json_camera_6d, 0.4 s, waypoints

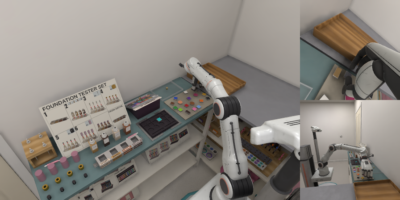R 357 -81 1471, 0 75 66, 81 -39 44, 12, tips 25 43 155, 25 90 156, 9 62 105, -14 57 94, -30 56 84. Base. Camera 930, 0 -75 -66
{"arm": {"position": [0.357, -0.081, 1.471], "rotation": [-0.593, -0.531, 0.606, 0.805, -0.392, 0.445], "gripper": 0.012, "thumb": [0.025, 0.043, 0.155], "index": [0.025, 0.090, 0.156], "middle": [0.009, 0.062, 0.105], "ring": [-0.014, 0.057, 0.094], "little": [-0.030, 0.056, 0.084]}, "base": [0.000, 0.000, 0.000]}

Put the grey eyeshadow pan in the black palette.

{"arm": {"position": [0.356, -0.071, 1.479], "rotation": [-0.555, -0.543, 0.630, 0.832, -0.365, 0.418], "gripper": 0.011, "thumb": [0.025, 0.042, 0.155], "index": [0.024, 0.091, 0.157], "middle": [0.009, 0.062, 0.105], "ring": [-0.014, 0.057, 0.094], "little": [-0.030, 0.056, 0.083]}, "base": [0.000, 0.000, 0.000]}
